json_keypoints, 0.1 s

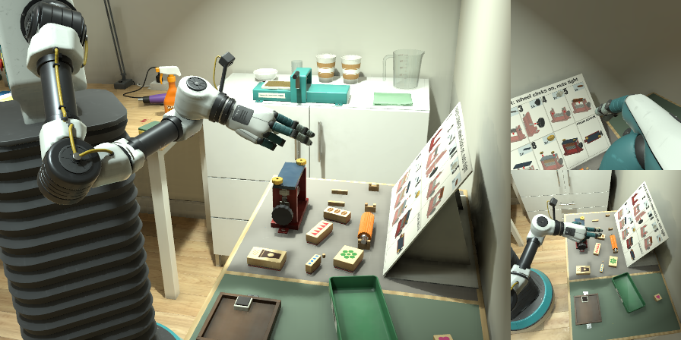R 424 -431 287, 80 1 -59, 14 -98 16, 96, tips 15 -12 123, 23 106 124, 6 106 125, -10 40 66, -22 39 60. Base. Camera -113 -1438 728, 37 83 -42, 90 -42 -4
{"arm": {"points": [327.4, -432.6, 358.2, 416.0, -374.3, 277.5, 431.8, -487.7, 296.3], "thumb": [15.1, -12.3, 123.0], "index": [23.3, 105.5, 124.3], "middle": [6.1, 106.3, 125.3], "ring": [-9.8, 40.4, 66.3], "little": [-21.7, 39.1, 60.0]}, "base": [0.0, 0.0, 0.000]}

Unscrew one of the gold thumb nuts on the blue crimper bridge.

{"arm": {"points": [320.3, -433.6, 347.6, 415.9, -385.6, 268.2, 415.9, -500.6, 283.3], "thumb": [14.9, -12.0, 123.1], "index": [22.6, 105.6, 124.3], "middle": [5.4, 106.3, 125.3], "ring": [-9.8, 40.6, 66.5], "little": [-21.4, 39.4, 60.4]}, "base": [-0.1, 0.0, 0.000]}
